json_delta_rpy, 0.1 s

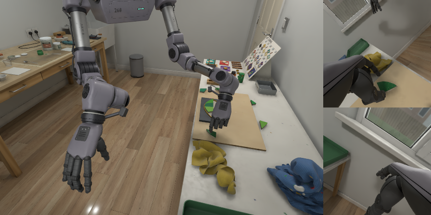R 575 -423 173, 14 -2 -99, 61 -79 10, 96, tips 15 -12 123, 26 105 124, 5 106 125, -16 106 122, -40 102 103. L 567 137 54, 1 -3 -100, -47 88 -3, 24, tips 15 -20 124, 23 -74 126, 5 -44 74, -11 -40 67, -27 -37 60. Base. Camera 960 -496 620, -66 52 -55, 61 79 2

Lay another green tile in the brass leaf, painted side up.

{"left": {"position": {"x": -0.3, "y": -0.5, "z": -0.5}}}
